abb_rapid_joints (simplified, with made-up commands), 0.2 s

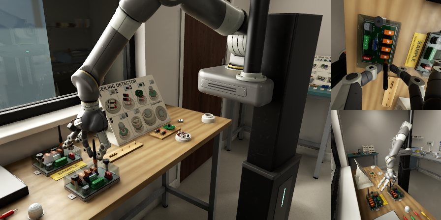R joints -86 61 -32 94 34 46 0, 329 513 96, 0 0 -100, 95 32 0, 21, tips 0 -23 176, 30 123 159, 0 21 178, -30 123 158. Torso joints 963. Base. Camera -462 858 550, 71 -62 -32, -66 -75 1
MoveAbsJ [-85.6,60.7,-31.7,93.6,33.9,45.9,-0.4], v10, fine, tool0;
g_MoveTo 20.5;
Set_thumb [0.0,-23.1,175.9];
Set_index [30.3,123.1,158.5];
Set_middle [0.0,20.7,178.2];
Set_ring [-30.3,123.2,157.9];
Set_torso [962.7];
Set_base [0.0,0.0,0.0];

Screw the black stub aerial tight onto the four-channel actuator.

MoveAbsJ [-81.9,58.9,-26.4,93.5,27.7,43.1,-19.6], v150, fine, tool0;
g_MoveTo 21.0;
Set_thumb [0.0,-22.9,175.9];
Set_index [30.3,124.5,157.0];
Set_middle [0.0,20.6,178.2];
Set_ring [-30.3,124.0,157.1];
